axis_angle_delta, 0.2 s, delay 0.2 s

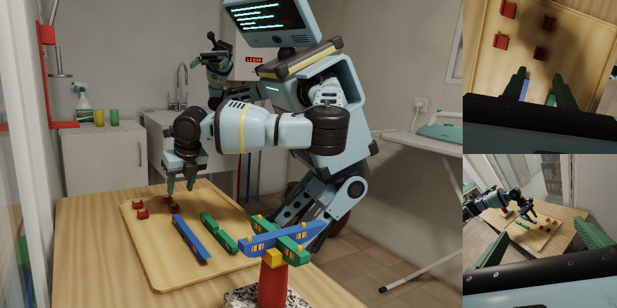R 421 -56 1193, 41 85 -33, 89 -44 -4, 110. L 519 377 857, 14 -34 -93, -92 -39 1, 46. Base. Camera 507 1177 1179, -15 -95 -27, -99 15 4

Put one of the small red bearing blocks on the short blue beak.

right position: 0.0 0.0 0.0; rotation: 0.49 -0.70 0.51 0.1
left position: 1.7 -3.7 -3.3; rotation: -0.01 -0.05 -1.00 4.3
base: 0.0 0.0 0.0
